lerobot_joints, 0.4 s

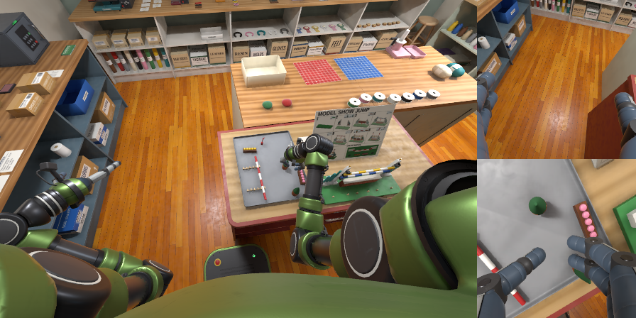R joints 21 0 111 32 -99 99, 475 -333 140, 8 -18 -98, -43 -89 13, 24, tips 0 -21 146, 12 20 147, -12 20 147. L joints 56 -1 146 76 -112 76, 419 400 408, 80 14 -58, 18 -98 0, 126, tips 0 75 145, 12 -74 147, -12 -74 147. Torso joints 774. Base. Camera 99 -10 904, 51 -8 -86, -16 -99 0
{"right_j1.pos": 21.5, "right_j2.pos": 0.0, "right_j3.pos": 111.1, "right_j4.pos": 32.4, "right_j5.pos": -98.9, "right_j6.pos": 99.2, "right_grip.pos": 19, "right_thumb_x.pos": 0.0, "right_thumb_y.pos": -20.9, "right_thumb_z.pos": 145.5, "right_index_x.pos": 11.5, "right_index_y.pos": 20.2, "right_index_z.pos": 147.0, "right_middle_x.pos": -11.5, "right_middle_y.pos": 19.7, "right_middle_z.pos": 146.8, "left_j1.pos": 56.2, "left_j2.pos": -1.0, "left_j3.pos": 145.6, "left_j4.pos": 75.5, "left_j5.pos": -112.0, "left_j6.pos": 75.7, "left_grip.pos": 100, "left_thumb_x.pos": 0.0, "left_thumb_y.pos": 75.2, "left_thumb_z.pos": 145.4, "left_index_x.pos": 11.5, "left_index_y.pos": -74.1, "left_index_z.pos": 146.5, "left_middle_x.pos": -11.5, "left_middle_y.pos": -74.1, "left_middle_z.pos": 146.5, "t1.pos": 773.8, "forward.pos": 0.0, "left.pos": 0.0, "turn_left.pos": 0.0}

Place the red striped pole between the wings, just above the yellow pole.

{"right_j1.pos": 7.9, "right_j2.pos": -0.8, "right_j3.pos": 104.6, "right_j4.pos": 34.6, "right_j5.pos": -94.9, "right_j6.pos": 91.1, "right_grip.pos": 19, "right_thumb_x.pos": 0.0, "right_thumb_y.pos": -21.4, "right_thumb_z.pos": 145.4, "right_index_x.pos": 11.5, "right_index_y.pos": 20.6, "right_index_z.pos": 147.0, "right_middle_x.pos": -11.5, "right_middle_y.pos": 19.8, "right_middle_z.pos": 146.7, "left_j1.pos": 56.2, "left_j2.pos": -1.0, "left_j3.pos": 145.6, "left_j4.pos": 75.6, "left_j5.pos": -112.0, "left_j6.pos": 75.6, "left_grip.pos": 100, "left_thumb_x.pos": 0.0, "left_thumb_y.pos": 75.2, "left_thumb_z.pos": 145.4, "left_index_x.pos": 11.5, "left_index_y.pos": -74.1, "left_index_z.pos": 146.5, "left_middle_x.pos": -11.5, "left_middle_y.pos": -74.1, "left_middle_z.pos": 146.5, "t1.pos": 773.8, "forward.pos": 0.0, "left.pos": 0.0, "turn_left.pos": 0.0}
